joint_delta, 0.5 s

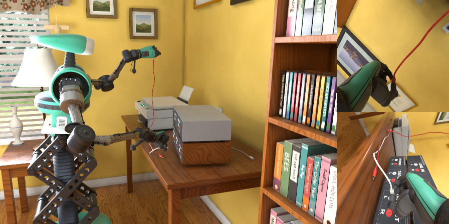R joints 6 53 -23 111 53 -22 -59, 521 -220 835, 73 -10 -67, 29 94 17, 1, tips 18 35 106, 19 57 108, 6 45 63, -10 43 56, -22 42 51. L joints 77 40 -44 118 -1 -79 -40, 584 222 1350, 67 72 19, -73 68 -2, 1, tips 17 -34 107, 18 -56 108, 6 -45 63, -10 -43 56, -22 -42 51. Torso joints 269. Base. Camera 47 -1669 1380, 30 93 -22, 95 -31 0

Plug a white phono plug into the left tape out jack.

R640563334425776601278499t501504498i501495498m500500500r500500500l501499501 L518462481501498521482499t500494497i501506496m500500501r500500500l500500500 B500500500
